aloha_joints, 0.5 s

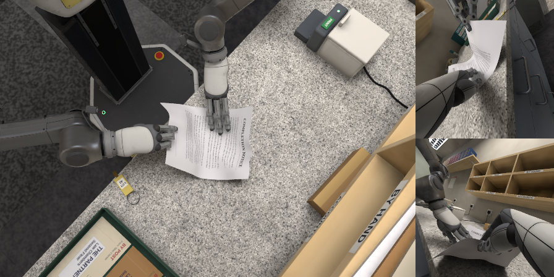R joints -11 52 -43 128 2 -6 43, 404 -131 97, 27 61 -74, 68 43 60, 0, tips 17 43 136, 20 55 136, 7 48 68, -11 47 60. L joints 59 40 -119 122 -12 -63 81, 416 54 -12, 23 15 -96, -60 80 -2, 40, tips 30 -104 101, 28 -155 104, 4 -166 110, -19 -156 106. Torso joints 850. Camera 623 -233 953, -15 17 -97, 75 66 -1
[1.027, 0.700, -2.077, 2.134, -0.209, -1.107, 1.414, 0.38, 0.030, -0.104, 0.101, 0.028, -0.155, 0.104, 0.004, -0.166, 0.110, -0.019, -0.156, 0.106, -0.184, 0.910, -0.752, 2.240, 0.034, -0.097, 0.759, 0.00, 0.017, 0.043, 0.136, 0.020, 0.055, 0.136, 0.007, 0.048, 0.068, -0.011, 0.047, 0.060, 0.850]

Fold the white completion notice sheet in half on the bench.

[1.070, 0.692, -2.066, 2.082, -0.153, -1.049, 1.414, 0.42, 0.029, -0.100, 0.105, 0.028, -0.155, 0.104, 0.005, -0.165, 0.110, -0.019, -0.156, 0.106, -0.243, 0.830, -0.709, 2.034, 0.027, 0.233, 0.645, 0.00, 0.019, 0.061, 0.130, 0.020, 0.041, 0.130, 0.007, 0.048, 0.067, -0.011, 0.047, 0.060, 0.849]
